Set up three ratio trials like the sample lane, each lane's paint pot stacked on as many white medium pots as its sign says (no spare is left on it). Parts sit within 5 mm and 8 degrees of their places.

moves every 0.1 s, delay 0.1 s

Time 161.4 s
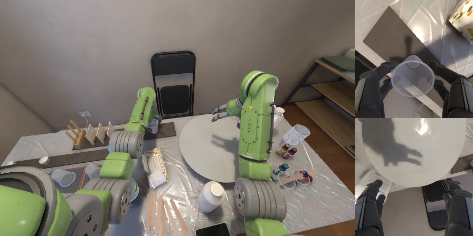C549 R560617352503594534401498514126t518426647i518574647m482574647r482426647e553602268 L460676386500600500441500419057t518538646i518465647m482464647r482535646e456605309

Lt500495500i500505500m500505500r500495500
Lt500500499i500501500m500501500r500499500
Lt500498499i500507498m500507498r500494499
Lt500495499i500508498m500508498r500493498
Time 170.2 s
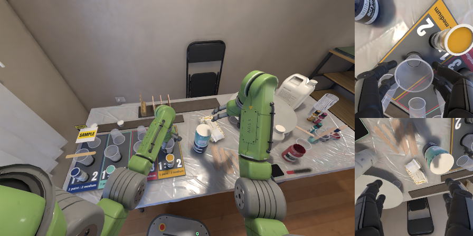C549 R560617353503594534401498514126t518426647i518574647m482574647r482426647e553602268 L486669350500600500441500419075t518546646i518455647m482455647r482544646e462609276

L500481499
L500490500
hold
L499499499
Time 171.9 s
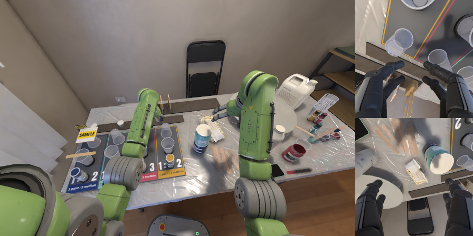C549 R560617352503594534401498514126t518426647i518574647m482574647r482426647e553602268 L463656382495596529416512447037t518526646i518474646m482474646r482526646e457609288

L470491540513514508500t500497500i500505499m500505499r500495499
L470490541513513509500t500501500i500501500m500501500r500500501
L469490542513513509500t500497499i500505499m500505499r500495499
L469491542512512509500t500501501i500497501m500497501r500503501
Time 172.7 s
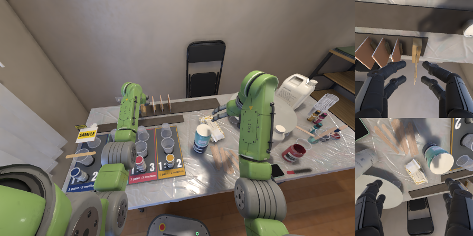C549 R560617352503594534401498514126t518426647i518574647m482574647r482426647e553602268 L439650416490581559402502481034t518525647i518476646m482475646r482525647e450610302

L498499502502501501500
hold
hold
hold
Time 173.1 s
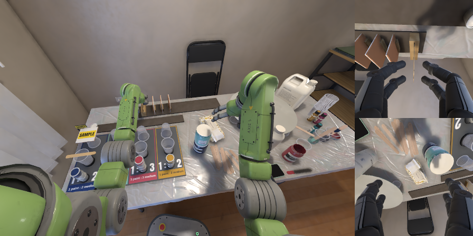C549 R560617352503594534401498514126t518426647i518574647m482574647r482426647e553602268 L437651418490579561401500484034t518525647i518475646m482475646r482525647e449610303

hold
hold
L501499499
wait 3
L499506504t500495500i500505500m500505500r500495500
L498512508
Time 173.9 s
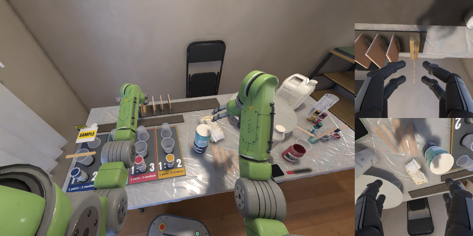C549 R560617352503594534401498514126t518426647i518574647m482574647r482426647e553602268 L438651418490578561401500484034t518525647i518475646m482475646r482525647e449610304

L498514509t500494500i500505500m500505500r500495500
L498511508t500495500i500505500m500505500r500495500
L499506504t500495500i500505500m500505500r500495500
Lt500495500i500505500m500505500r500495500
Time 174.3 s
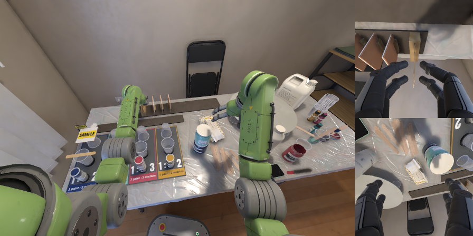C549 R560617352503594534401498514126t518426647i518574647m482574647r482426647e553602268 L437656422490579561401500484021t518518647i518481646m482481647r482519647e449610306

Lt500495500i500505500m500505500r500495500
L501498498500501500500t500495500i500505500m500505500r500495500
Lt500495500i500505500m500505500r500495500
L500499499t500495500i500505500m500505500r500495500
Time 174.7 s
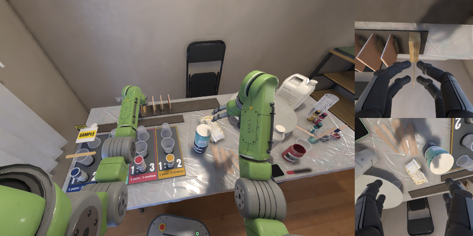C549 R560617352503594534401498514126t518426647i518574647m482574647r482426647e553602268 L437656422490579561401500484007t518511647i518488647m482488647r482513647e449610307

Lt500495500i500505500m500505500r500495500
L500498499t500495500i500505500m500505500r500495500
L500493499t500499500i500501500m500501500r500498500
L500486499t500496498i500506497m500506497r500494497
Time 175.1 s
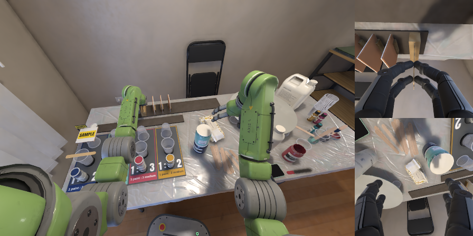C549 R560617352503594534401498514126t518426647i518574647m482574647r482426647e553602268 L437656422491579561401500484000t518506647i518492647m482492647r482508647e449610307

L500475499t500492496i500512494m500511494r500488494
L501468499t500493496i500510495r500489495
L501470499t500498498i500504498m500504498r500496498
L501479499t500498499
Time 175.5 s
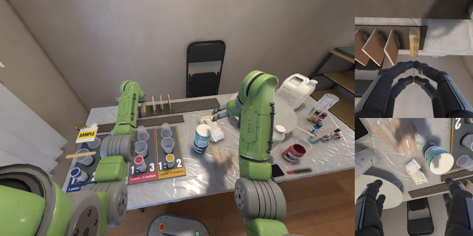C549 R560617352503594534401498514126t518426647i518574647m482574647r482426647e553602268 L437646422491578561401500484000t518505646i518493646m482493646r482507646e449606307

L500489499t500498499i500503499
hold
hold
hold
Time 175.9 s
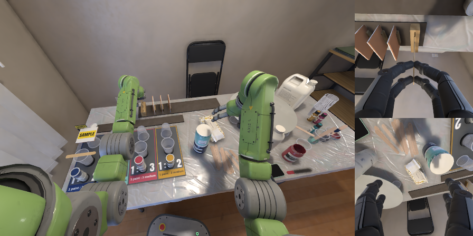C549 R560617352503594534401498514126t518426647i518574647m482574647r482426647e553602268 L437642422491579561401500484000t518506646i518493646m482493646r482507646e448605308

L501494497500499499500
L503490493499498497500
L506489487497495492500
L508492481494493487500
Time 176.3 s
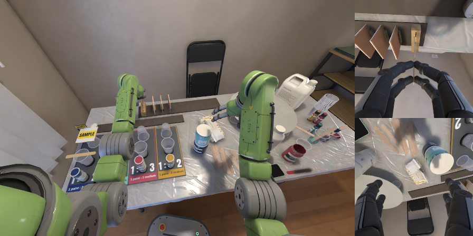C549 R560617352503594534401498514126t518426647i518574647m482574647r482426647e553602268 L438640420493580559402505481000t518506646i518493646m482493646r482507646e448604307

L509495478493491485500
L510498477492490484500
L511499477491490484500
L510500477491490484500
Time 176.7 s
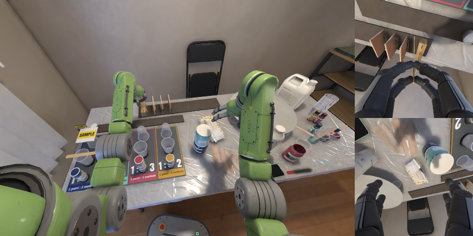C549 R560617352503594534401498514126t518426647i518574647m482574647r482426647e553602268 L442639411503586550409523467000t518506646i518493646m482493646r482507646e447601304

L510500477491490484500
L510501477490489485500
L509500478489489485500
L509501479489489485500
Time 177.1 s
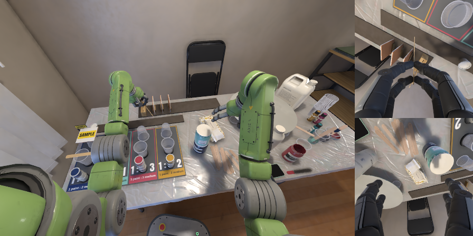C549 R560617352503594534401498514126t518426647i518574647m482574647r482426647e553602268 L446639403514590542420535452000t518506646i518493646m482493646r482507646e447600302

L509501480489489486500
L509501479488489487500
L509501479488490487500
L509501479488490487500
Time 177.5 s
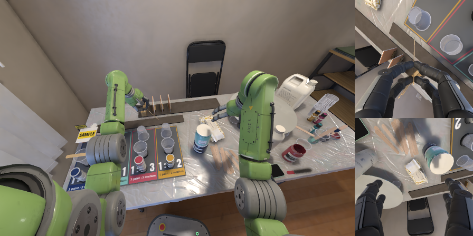C549 R560617352503594534401498514126t518426647i518574647m482574647r482426647e553602268 L451640394527592529438540432000t518506646i518493646m482493646r482507646e445595300

L509501479487489487500
L509500480487489488500
L509500480487489489500
L509501480486490489500
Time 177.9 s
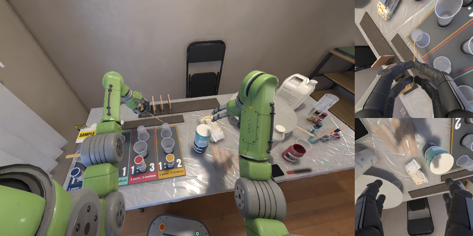C549 R560617352503594534401498514126t518426647i518574647m482574647r482426647e553602268 L455641385539590518457536417000t518506646i518493646m482493646r482507646e444592298

L509501479486490489500
L509501480486490490500
L509502480485490490500
L509502480484490490500
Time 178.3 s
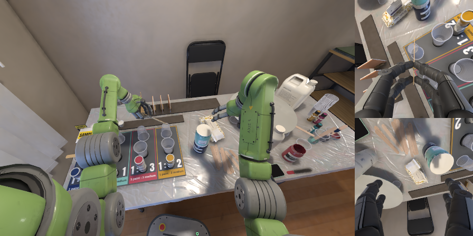C549 R560617352503594534401498514126t518426647i518574647m482574647r482426647e553602268 L459641377551586507475523406000t518506646i518493646m482493646r482507646e443590297

L509503479484490491500
L509503479484491491500
L509504479484491491500
L509504480483491492500
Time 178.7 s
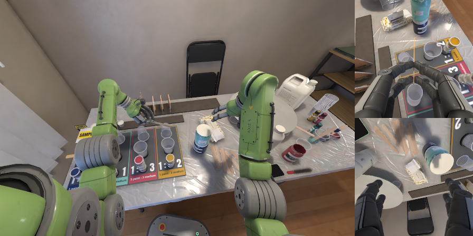C549 R560617352503594534401498514126t518426647i518574647m482574647r482426647e553602268 L463643369561579496490503401000t518506646i518493646m482493646r482507646e442592296

L509505480483491493500
L509506480483492493500
L509508479482492493500
L509509479482492493500
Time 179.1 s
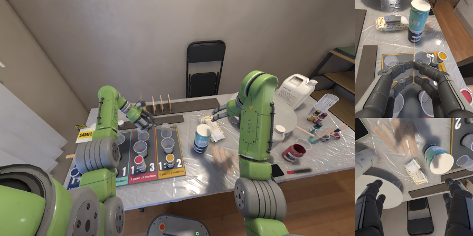C549 R560617352503594534401498514126t518426647i518574647m482574647r482426647e553602268 L466645360570570486501479402000t518506646i518493646m482493646r482507646e441595294

L509510480482493493500
L509512480482493494500
L508514482481494495500
L507517483481494495500
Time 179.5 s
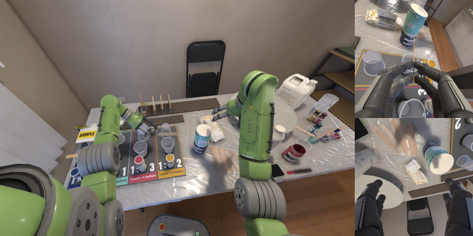C549 R560617352503594534401498514126t518426647i518574647m482574647r482426647e553602268 L470650353577559476508454412000t518506646i518493646m482493646r482507646e441600294

L506521487482494495500
L504522491483495495500
L502519495487497497500
L501515497492498498500
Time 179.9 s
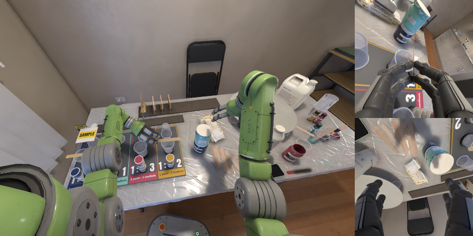C549 R560617352503594534401498514126t518426647i518574647m482574647r482426647e553602268 L472658349583547469510433426000t518506646i518493646m482493646r482507646e440605297

L501508498
hold
hold
hold
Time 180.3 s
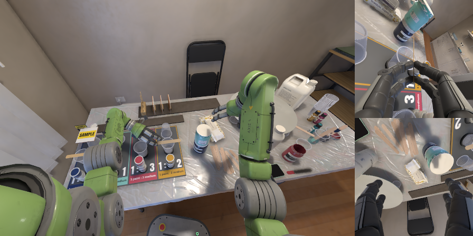C549 R560617352503594534401498514126t518426647i518574647m482574647r482426647e553602268 L472660348583545468510431428000t518506646i518493646m482493646r482507646e439606298

L501501499
L501504499501499499500
L501505499
L500504499
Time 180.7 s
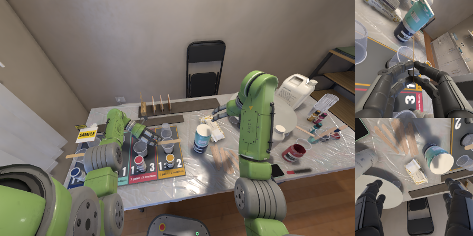C549 R560617352503594534401498514126t518426647i518574647m482574647r482426647e553602268 L472662348584545469510432428000t518506646i518493646m482493646r482507646e439607297

L500502499
L500501498
hold
Le502509496
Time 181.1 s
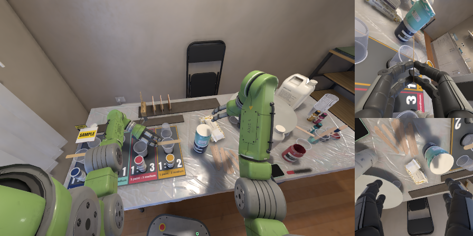C549 R560617352503594534401498514126t518426647i518574647m482574647r482426647e553602268 L472663348584545470510432428000t518506646i518493646m482493646r482507646e439608297

hold
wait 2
Lt500498499
Lt500503499i500498499m500499499r500501499
Lt500513500i500488500m500489500r500511500
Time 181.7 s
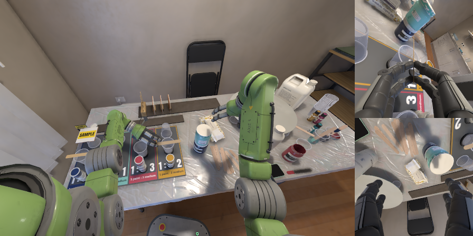C549 R560617352503594534401498514126t518426647i518574647m482574647r482426647e553602268 L472663348584545470510432427000t518506646i518493646m482493646r482507646e439609297

Lt500518501i500483501m500483501r500517501
Li500485501m500485501r500515501
Lt500507500
Lr500504500
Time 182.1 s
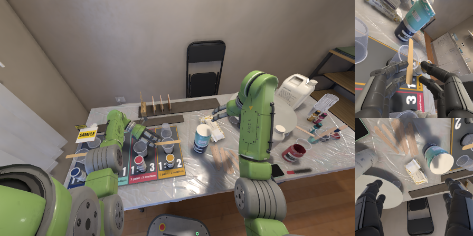C549 R560617352503594534401498514126t518426647i518574647m482574647r482426647e553602268 L472663348584545470510432427031t518524647i518477647m482477647r482523647e439609297

hold
L500499500
L499497507
L498495515501500500500
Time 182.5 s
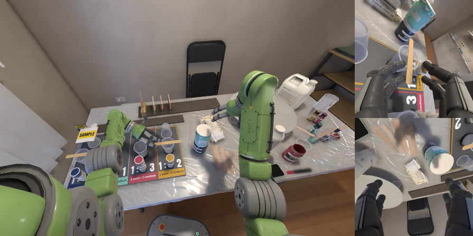C549 R560617352503594534401498514126t518426647i518574647m482574647r482426647e553602268 L472663349584545470510432428034t518525646i518475647m482475647r482525647e439609298

L498492517502500500500
L498490515504501501500
L498488513509502502500
L498488512514504502500
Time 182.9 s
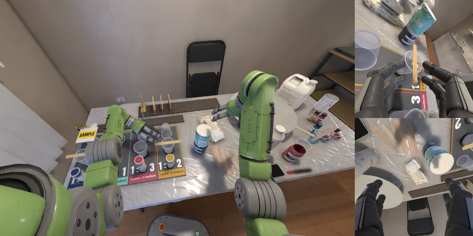C549 R560617352503594534401498514126t518426647i518574647m482574647r482426647e554602268 L471660355583546470510435425034t518525646i518475647m482475647r482525647e438607302

L498490511517505502500
L498492513518505503500
L498494514518505503500
L498495514518506503500
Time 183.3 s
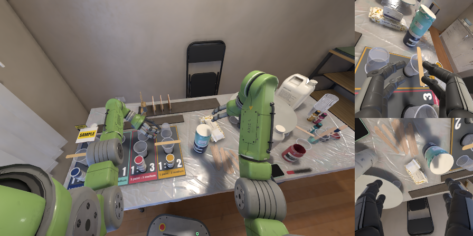C549 R560617352503594534401498514126t518426647i518574647m482574647r482426647e553602268 L470656362580556477506455411034t518525646i518475647m482475647r482525647e439607302

L498495513518507504500
L498495513518507504500
L499496513518507504500
L498496513518508505500
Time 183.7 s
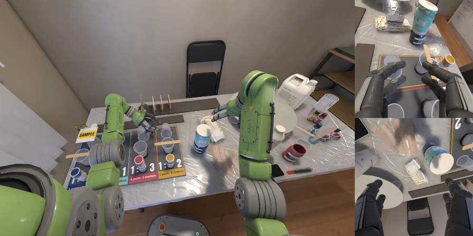C549 R560617352503594534401498514126t518426647i518574647m482574647r482426647e553602268 L469655368574566486497482402034t518525646i518475647m482475647r482525647e440610302

L498496513518508505500
L498496513517508505500
L499497512517508505500
L498497512517508506500
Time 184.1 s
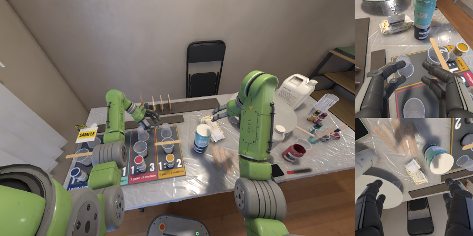C549 R560617352503594534401498514126t518426647i518574647m482574647r482426647e553602268 L468654374569572493487503401034t518525646i518475647m482475647r482525647e441612302

L498497512516509506500
L498496513516509506500
L498497513516509507500
L498497513516509507500
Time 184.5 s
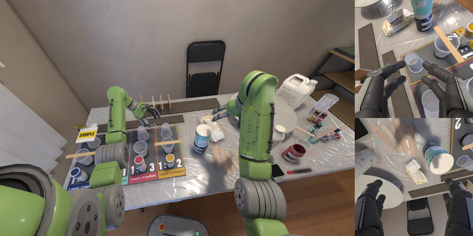C549 R560617352503594534401498514126t518426647i518574647m482574647r482426647e553602268 L467653380562578503474524407034t518525646i518475647m482475647r482525647e442614303

L499497513516510507500
L499497513515510508500
L498497513515510509500
L498497514515509509500
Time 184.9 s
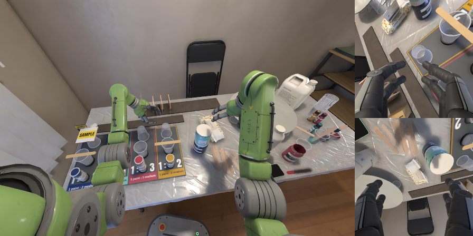C549 R560617352503594534401498514126t518426647i518574647m482574647r482426647e553602268 L466653386554583512457540419034t518525646i518475647m482475647r482525647e444616303

L498499514514510508500
L498499514514510509500
L498500514514510510500
L498501513513509509500
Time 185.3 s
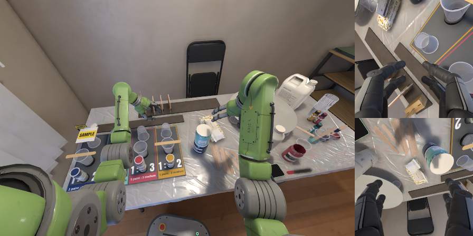C549 R560617352503594534401498514126t518426647i518574647m482574647r482426647e553602268 L464653393546586522441548435034t518525646i518475647m482475647r482525647e445617304

L498502510510507507500
L499502505507505505500
L500502501503503503500
hold
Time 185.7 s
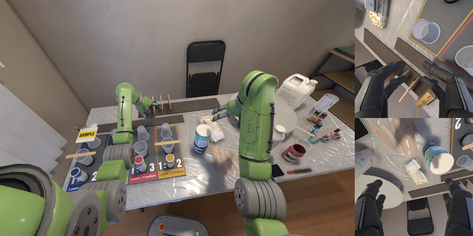C549 R560617352503594534401498514126t518426647i518574647m482574647r482426647e553602268 L464654397541587528431550447034t518525646i518475647m482475647r482525647e446619304

hold
hold
B502497503
B509490512
B519479525
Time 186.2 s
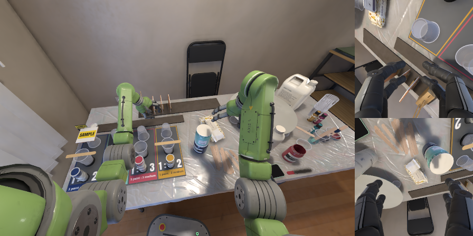C549 R561617352503594534401498514126t518426647i518574647m482574647r482426647e554602268 L464654397540587528430549448034t518525646i518475647m482475647r482525647e447619305

B530469538
B538461548
B542457553
B544455556
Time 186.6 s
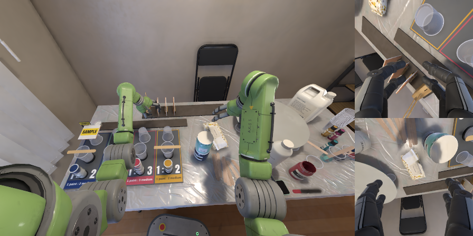C549 R561617353503594534401498514126t518426647i518574647m482574647r482426647e552603266 L464654397540587528430549448034t518525646i518475647m482475647r482525647e446619305

B542457554
B537462548
B529469538
B520479527
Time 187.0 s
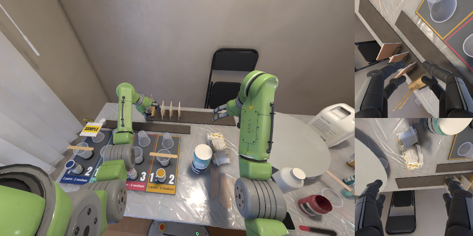C549 R560617352503594534401498514126t518426647i518574647m482574647r482426647e552602267 L463654396540587528430549448034t518525646i518475647m482475647r482525647e445619303

B510490513
hold
hold
hold
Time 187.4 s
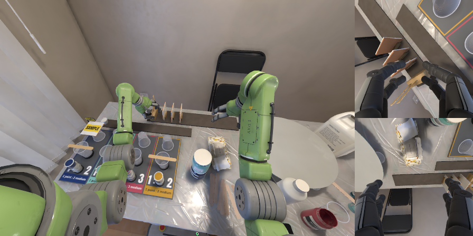C549 R560617352503594534401498514126t518426647i518574647m482574647r482426647e553602267 L463654396540587528430549448034t518525646i518475647m482475647r482525647e446619304

hold
hold
hold
hold
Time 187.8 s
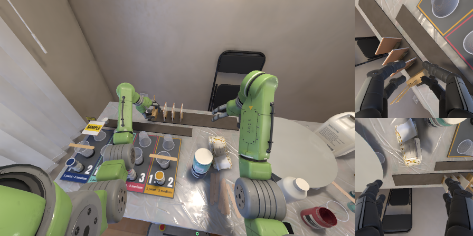C549 R560617352503594534401498514126t518426647i518574647m482574647r482426647e553602268 L464654397540587528430549448034t518525646i518475647m482475647r482525647e446619305

hold
hold
hold
L500499501502502502500
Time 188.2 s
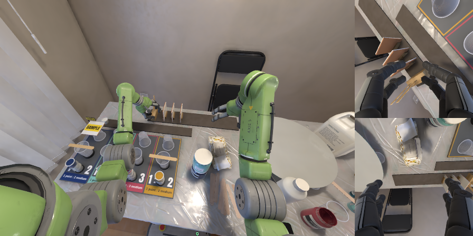C549 R560617352503594534401498514126t518426647i518574647m482574647r482426647e554602268 L464654397540587528430549448034t518525646i518475647m482475647r482525647e447619305

L499498504504503503500
L498497508507506506500
L497496510509508508500
L497496511511510510500
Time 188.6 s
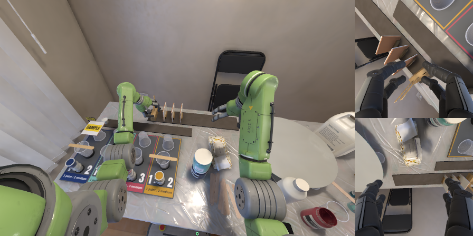C549 R560617352503594534401498514126t518426647i518574647m482574647r482426647e553602268 L462653400536587533423548458034t518525646i518475647m482475647r482525647e447619305

L496495511512510511500
L496496511511510512500
L497496511511510512500
L497496511511510512500
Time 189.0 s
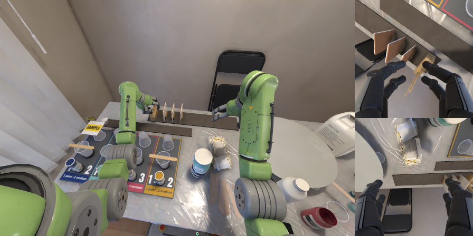C549 R560617352503594534401498514126t518426647i518574647m482574647r482426647e553602268 L461652405527587542411539477034t518525646i518475647m482475647r482525647e449620305

L497496510510510512500
L497496510510509512500
L497497510510509512500
L496497511509510513500
